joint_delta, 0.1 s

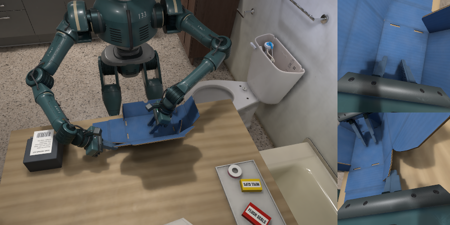R joints 62 37 -65 65 -66 71 -75, 558 -144 28, -2 74 -67, 100 -1 -3, 0. L joints 87 30 -105 90 -75 50 -39, 482 26 18, -1 -47 -88, -100 2 0, 36. Torso joints 353. Base. Camera 1167 -98 924, -63 19 -75, 24 97 4

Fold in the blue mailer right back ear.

R469579503680461400577500 L489493492489492494497500 T499 B500500500
